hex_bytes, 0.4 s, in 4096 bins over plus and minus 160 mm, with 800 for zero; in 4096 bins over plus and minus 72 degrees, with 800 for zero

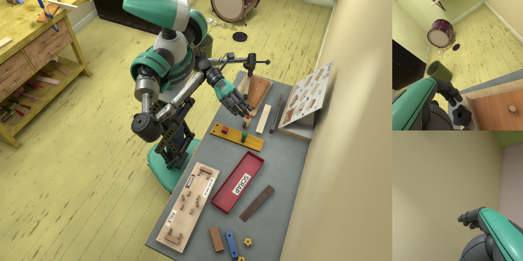R 184 764 672, 67 57 -47, -1 -63 -78, 96, tips 15 -12 123, 21 106 124, 4 106 125, -13 107 122, -28 104 102. L 376 1285 1441, 1 100 -1, -13 -1 -99, 45, tips 15 -17 124, 23 -77 125, 7 -76 125, -10 -40 66, -22 -39 60. Base. Camera 1375, 0 81 59, 100 0 0

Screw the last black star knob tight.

8008008008008008000008008008008008008008008008008008008008008008007FE8047F48087FD63F871800800800800800800800800800800800800800800800800800800
